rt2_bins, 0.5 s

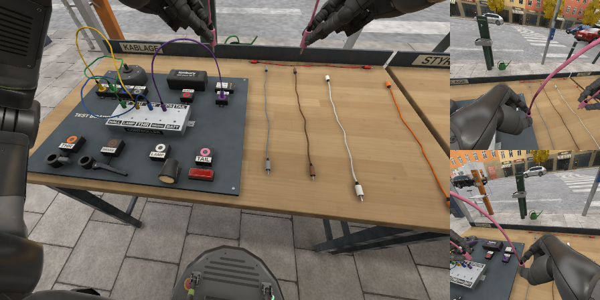R 497 -91 287, 5 67 -75, 100 -7 0, 1, tips 13 36 124, 16 59 126, 7 45 63, -11 43 56, -22 41 51. L 497 90 285, 4 -67 -74, -100 -7 0, 1, tips 14 -35 125, 16 -58 127, 6 -45 63, -10 -43 56, -21 -42 51. Base. Camera 147 12 419, 57 9 -82, 13 -99 -2

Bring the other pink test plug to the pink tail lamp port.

0 128 127 128 128 128 128 255 129 128 128 128 128 128 128 128 128 128 128 128 128 128 128 128 127 128 128 128 128 254 128 128 128 128 128 128 128 128 128 128 128 128 128 128 128 108 161 128
